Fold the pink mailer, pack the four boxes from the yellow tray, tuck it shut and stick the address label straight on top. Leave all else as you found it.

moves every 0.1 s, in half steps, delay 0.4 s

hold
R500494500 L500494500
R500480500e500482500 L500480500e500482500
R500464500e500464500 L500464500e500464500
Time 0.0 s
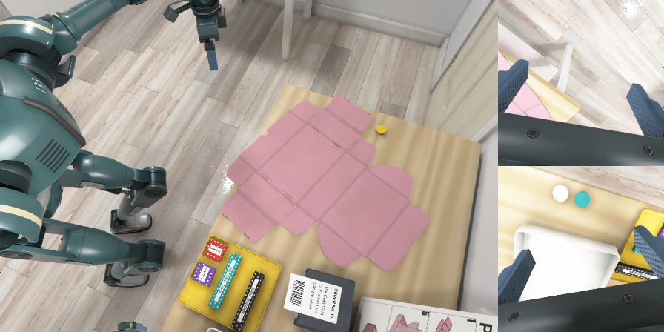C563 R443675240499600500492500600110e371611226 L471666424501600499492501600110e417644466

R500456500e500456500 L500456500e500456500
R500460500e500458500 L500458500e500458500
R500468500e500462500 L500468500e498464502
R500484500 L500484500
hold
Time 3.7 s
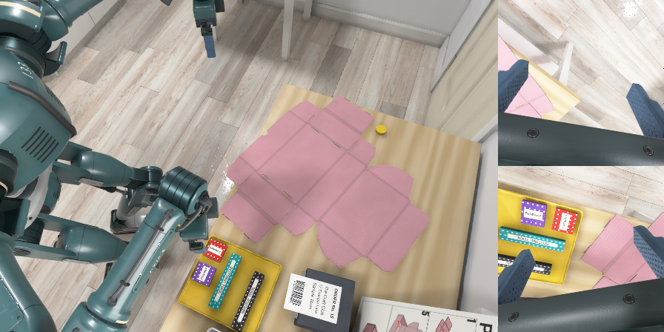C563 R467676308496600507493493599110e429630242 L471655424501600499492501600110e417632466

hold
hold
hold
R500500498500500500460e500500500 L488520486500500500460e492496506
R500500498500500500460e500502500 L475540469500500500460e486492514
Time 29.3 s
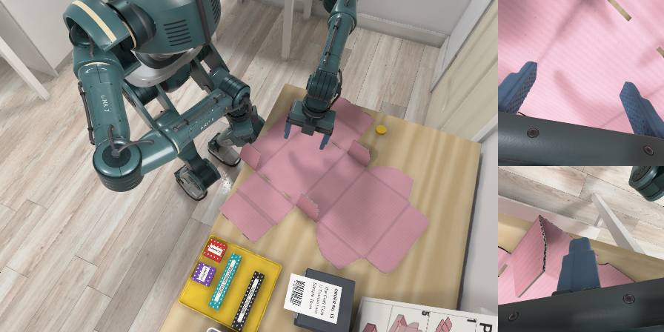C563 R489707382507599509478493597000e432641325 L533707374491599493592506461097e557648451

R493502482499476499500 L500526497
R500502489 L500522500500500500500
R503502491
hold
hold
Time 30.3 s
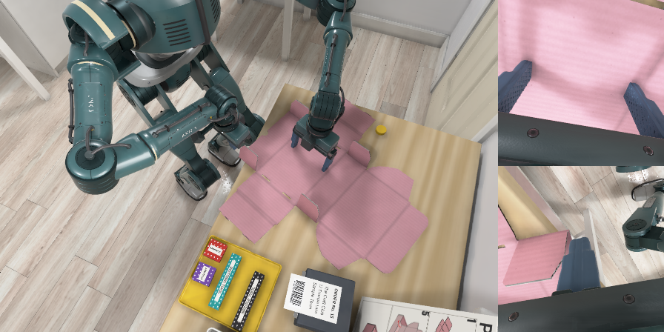C563 R482707374506600507429500570000e423639323 L537716368493599492571499430103e553651445

R526464473497500503500
R532466467497500503500
R540472458496500501500 L499522501
R546480452496502501500
R547490451496502501500
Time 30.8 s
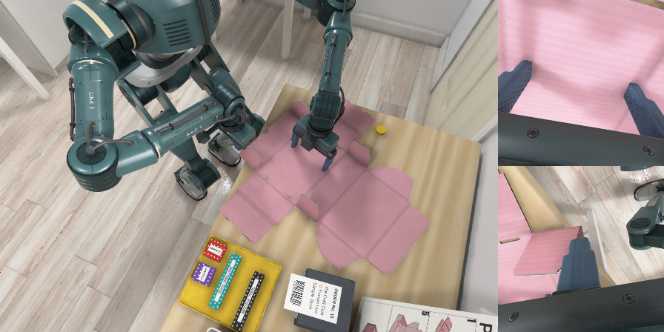C563 R486703371505600505429499571000e425636323 L537716368493599492571499430103e553651445

R547502451494500503500
R543514452494500503500
R537524458e526504508
R529528467497500503500
R519528477497500503500
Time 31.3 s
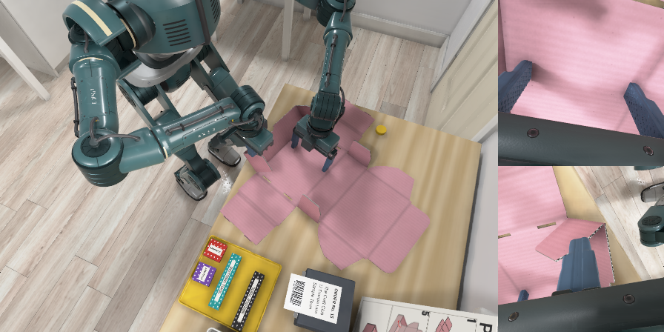C563 R496697361502600503430499571000e429633324 L537716367493599492571499430103e553651445

R507524487
hold
hold
R496516499
L497518503
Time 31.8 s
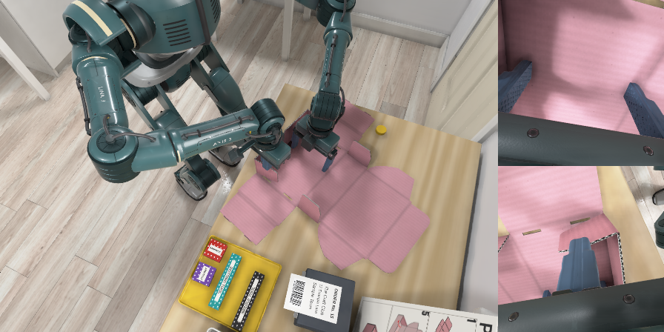C563 R505699352501600500430501571000e435633326 L537716367493599492571499430103e553651445

L497496503
L497470503
L500434500e510462504
L499412501
L489414512501500501500
L478430523
L464472537
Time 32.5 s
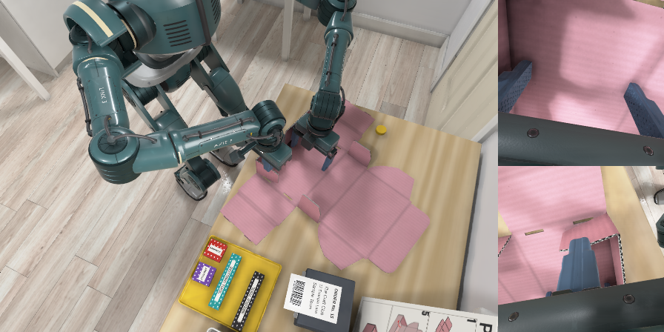C563 R505699352501600500430501571000e435633326 L536713368493599493571500430103e553650445

L456518543501500501500
L475560526
L499582501e494536500
L507582490501500501500e490532490
L508572491
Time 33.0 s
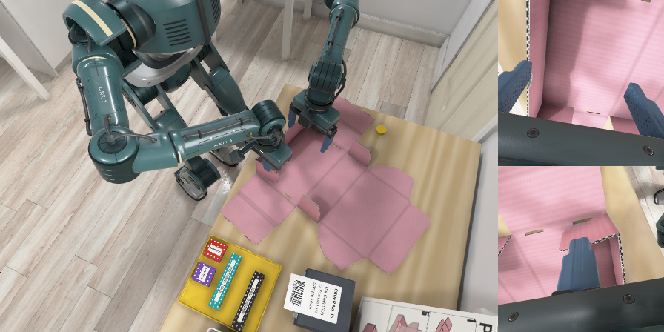C563 R505699352501600500430501571000e435633326 L532695373492599493571500430103e557641449

L504554496
L501538499
L499524499
L500522500503500503500
hold
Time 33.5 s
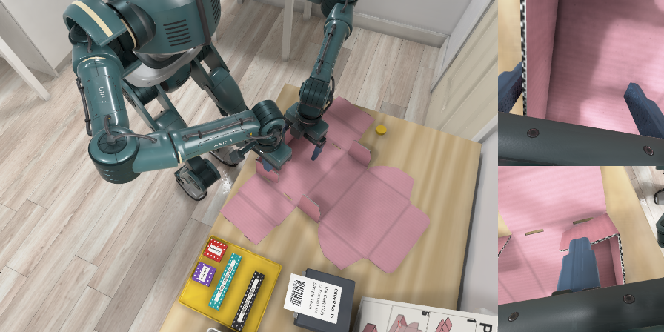C563 R505699352501600500430501571000e435633326 L530713375492599494571502430103e556650450

hold
R503490494497500500500
R511468486493500496500 L500520500506502506489
R540466458488500489500 L503520497
R565482432487498488500 L503520497
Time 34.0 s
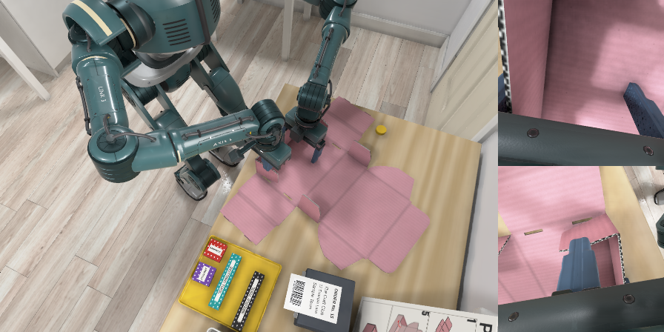C563 R505699352502600500430501571000e435633326 L530716374494599492572499430102e555651450

R578496422486498486500e533498512
R580504419486500486500e536500515
R580506419486500486500e539504518
R580504419487498488500e546510522
R579506421e554514530
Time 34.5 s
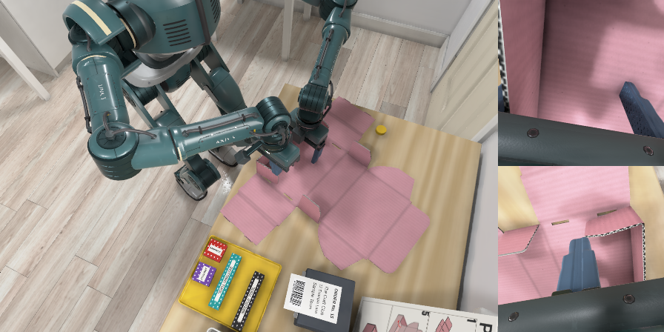C563 R512693344508599492430511570000e437631326 L531716373495600492572498430092e555651449

R574512426
R547538454
R519562480499500499500
R504562493
R501544499
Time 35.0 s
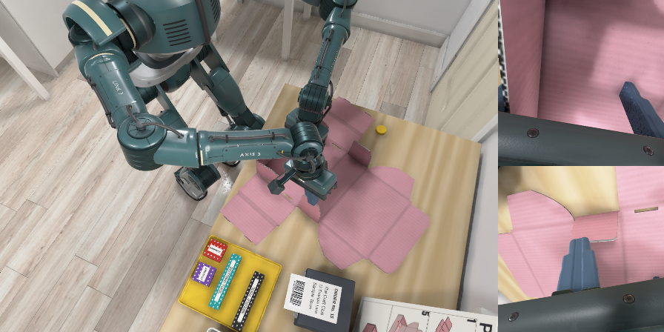C563 R534694323518597482431525568000e450632332 L531716373495600492572498430092e555651449

R496526507
R488510513
R482488516
R479472519e474476481
R475470526e471470481
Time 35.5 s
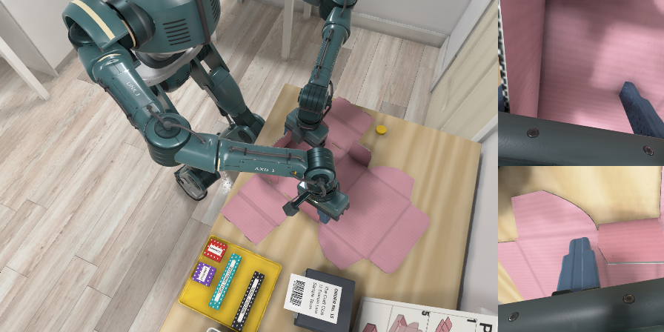C563 R540705317519597482431526568000e457640337 L531716373495600492572498430092e555651449

R471472530
R464474537
R460480542
R457492545
R457502545
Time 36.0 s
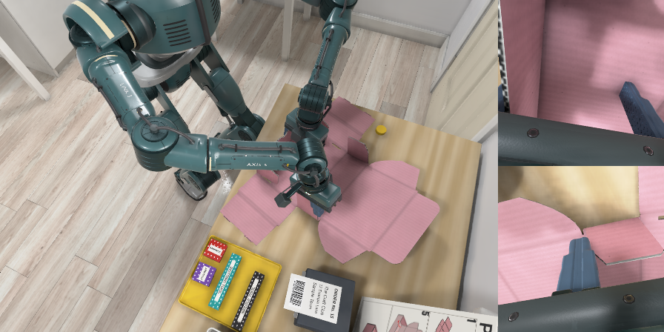C563 R535701322519596481431527567000e451636333 L531716373495600492572498430092e555651449

R458512543
R463518536504500504500
R474516525512500511500e496498499
R485508516520500519540
R490504510523500522540
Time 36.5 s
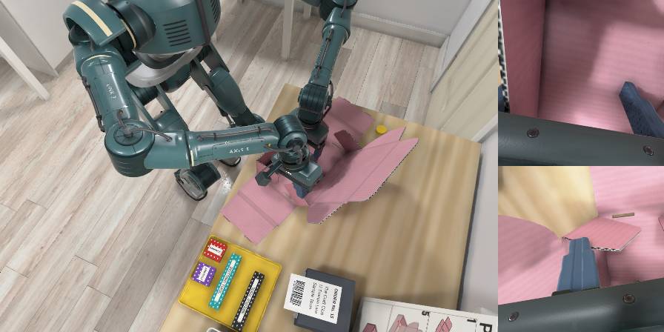C563 R524696332519596481431527567000e441632328 L531716373494600492572498430092e555651449

R489504512522500521540
R488504513517500517540
R486506514512500514540
R485506513507500510540
R485508513504500504534
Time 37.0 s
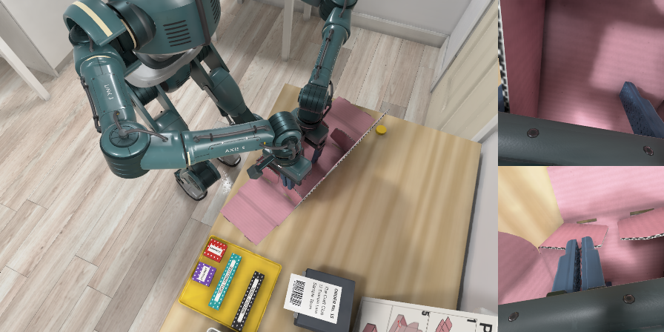C563 R518698339508599492429511570009e441633328 L531716373494600492572498430092e555652449

R483508514
R483508514500500500500
R489514509499500499500
R496518501497500497492
R499518499
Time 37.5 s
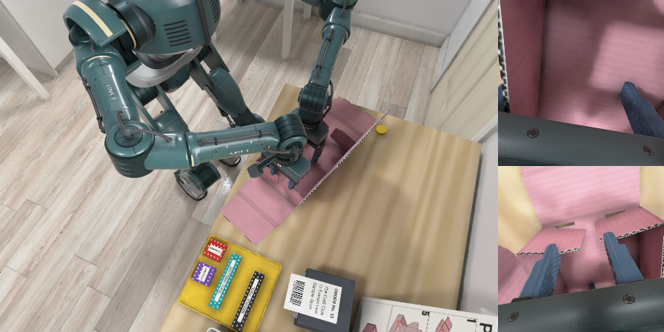C563 R514698343499600502429498570054e442633328 L531716373495600492572498430092e555652449

R501518496
R501516496
hold
R501518496
hold
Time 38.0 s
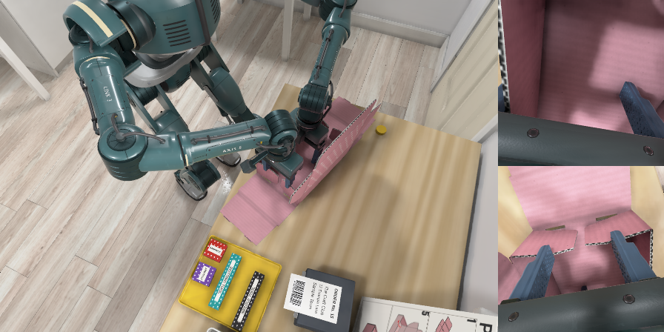C563 R511699346501600500429501570062e439634327 L531716373494600492572498430092e555652449

hold
L497504503
L496488504
L494466506
L497444503
L500428503e509458503
L504420507501498501500
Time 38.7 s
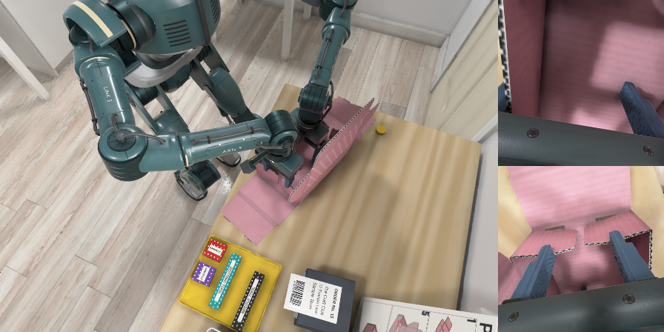C563 R511699346501600500429501570062e439634327 L531716374493600493571500430091e555652449

L523428522500484500500
L545450540503468500460
L560472553506452500460
L569490555506438500460
L572500558506432497460
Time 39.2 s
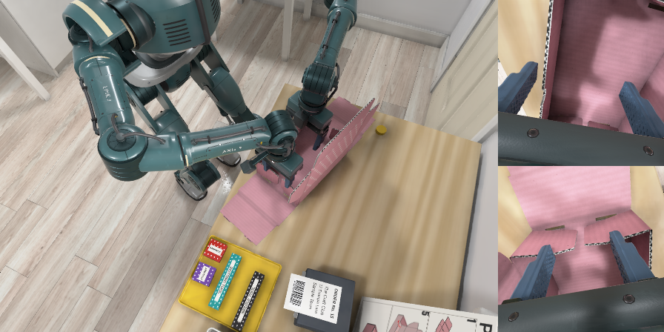C563 R511699346501600500429501570062e439634327 L531698376492599494573502431091e557644450

L573502559506430497460e515490565
L572502558507432498460
L573506557507432498460
L572518552506432497460
L573530548506430497463
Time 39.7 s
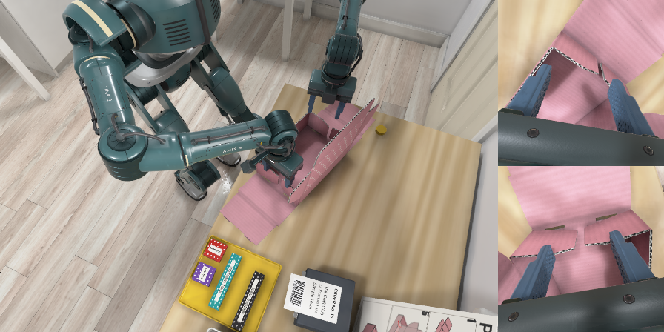C563 R511699346501600500429501570062e439634327 L548692391496600494597502477059e563640466

L573542542506430500500
L570548537504434499500
L564556531504448499500
L559562529504462499500e499514507
L540564519501480499500
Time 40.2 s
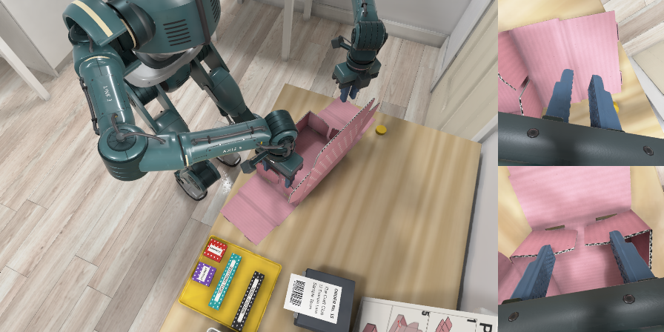C563 R511699346501600500428501570062e439634327 L567696406500600498591500541014e565640481

L521560509
L509546503500500500500
L503530497
L500514497
hold
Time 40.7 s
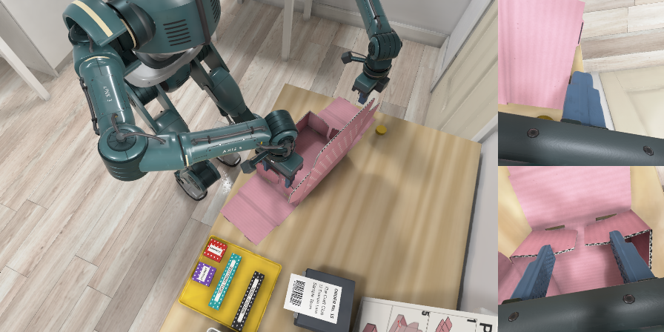C563 R511699346501600500428501570062e439634327 L581712413501600501570499571000e564645485

L500506500
hold
L499506499
L490504496
L483502495
L486502495
L494500497
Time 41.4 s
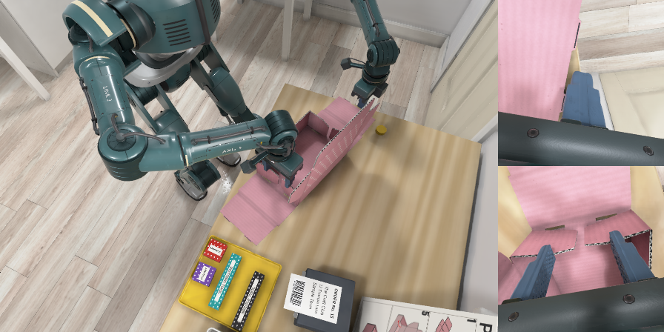C563 R511699346501600500428501570062e439634327 L582717414501600501570499571000e564647485

L496486496
L496472493
L491462489
L486458483
L481458476
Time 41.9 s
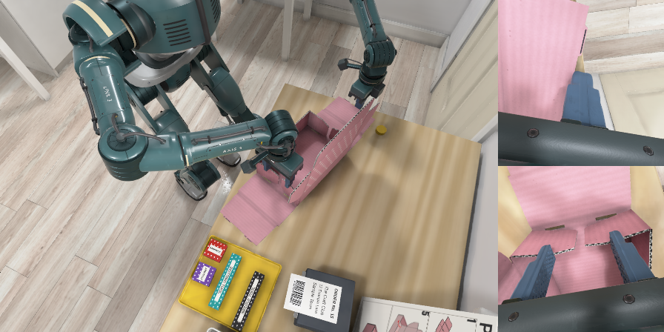C563 R511699346501600500428501570062e439634327 L580716413501600501570498571000e564648484

L475462471496502504500
L471468467492502509500
L468474467488500513500e501492493
L468482467485500516500
L470494468482502519512
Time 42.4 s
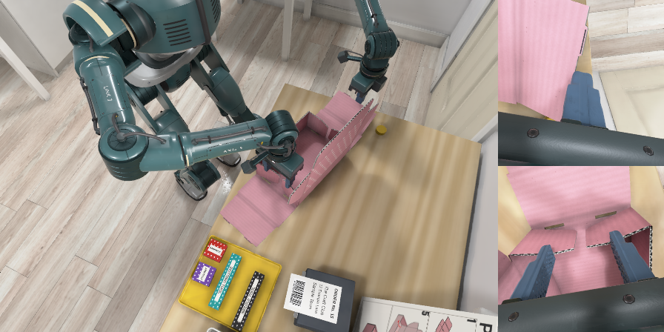C563 R511699345501600500429501570062e439634327 L577706411501600501570498572000e564644484

L478512476482502519500
L490522487483500517521
L494524494483500517500
L496522493483500517516
L494506492488500513500
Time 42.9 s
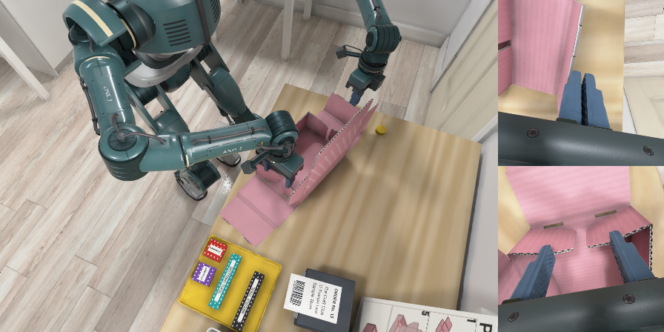C563 R511699345501600500429501570062e439634327 L570701403489599489569516570007e565643483

L491488489489500509518
L486478483486498506500
L480478478482496505519
L474482472477494503500
L468488467476492502507
